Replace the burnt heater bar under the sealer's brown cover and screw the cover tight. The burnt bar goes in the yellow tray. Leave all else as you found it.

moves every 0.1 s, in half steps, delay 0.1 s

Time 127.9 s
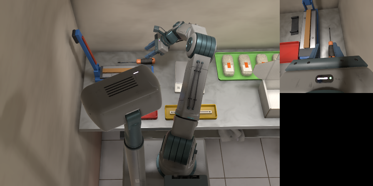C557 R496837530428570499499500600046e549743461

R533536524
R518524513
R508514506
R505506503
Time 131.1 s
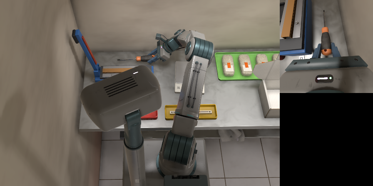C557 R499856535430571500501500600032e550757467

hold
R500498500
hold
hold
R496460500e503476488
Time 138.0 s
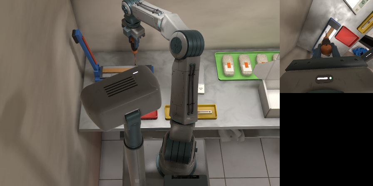C557 R482800514498600498564500423031e533720445

hold
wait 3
R501504503501500498500
R500508504
R498512504
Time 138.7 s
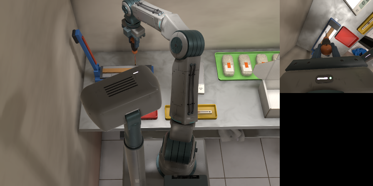C557 R483801514498600498564500423031e533720445

R499512502
R500516500
R500520500500508500500
R500514500500550500500
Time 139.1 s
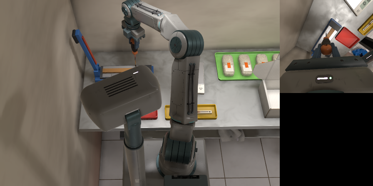C557 R482803514499600498564499423031e533721446

R498510499500596500500
R499510502500620500500e477488487
R499510502500626500500
R501510503499628502500
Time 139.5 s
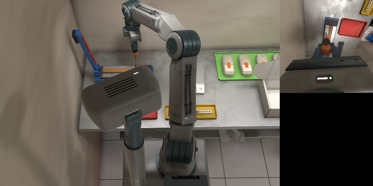C557 R482804514498600499525500403031e529719444

R499510502499628502500
R499508502500626500500
R499508502500626500500
R500508500499628502500
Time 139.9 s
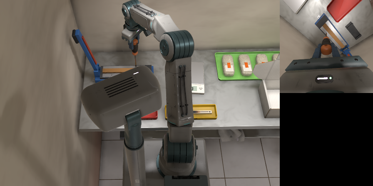C557 R483804515498600501440500420031e523717441

R500508500501628503500
R500508500501628503500
R500508500499626502500
R500508500499626502500
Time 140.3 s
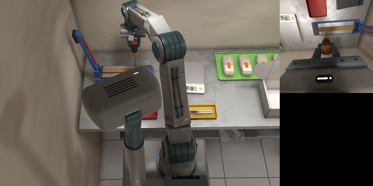C557 R483804515500600502400500496031e516715438

R498508499501628503500
R498508499501628503500
R498508499501626503500
R498508499500626504500
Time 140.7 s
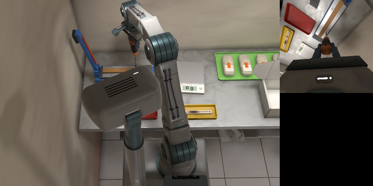C557 R483805515502600502444500583031e510715436

R498508499500628504500
R496508498501628503500e479504497
R496506500501610503500
R497492501501528503500
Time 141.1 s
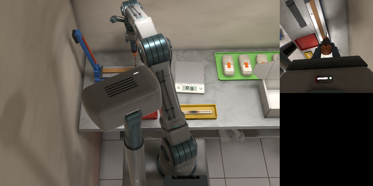C557 R483805514503600500530499596031e505716435

R499478502499438502500
R499476502499388502500
R502488501500378500500
R500498500500378500500
